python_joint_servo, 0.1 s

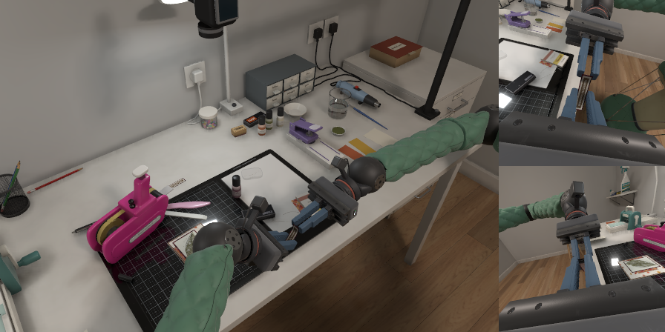R joints 76 33 -83 122 92 -13 -12, 598 195 193, 0 99 -13, 100 0 0, 11. L joints 98 76 -99 126 135 -49 -59, 598 232 164, 0 -82 -57, -100 0 -1, 17. Torso joints 492. Camera 229 610 846, 60 -45 -66, -61 -79 -1
right.servo_j([1.328, 0.582, -1.446, 2.126, 1.597, -0.228, -0.215])
right.gripper.move(0.011)
left.servo_j([1.713, 1.319, -1.737, 2.191, 2.350, -0.860, -1.025])
left.gripper.move(0.017)
torso.move(0.492)

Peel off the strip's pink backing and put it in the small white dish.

right.servo_j([1.329, 0.583, -1.449, 2.129, 1.591, -0.226, -0.209])
right.gripper.move(0.008)
left.servo_j([1.712, 1.320, -1.736, 2.191, 2.350, -0.859, -1.026])
left.gripper.move(0.009)
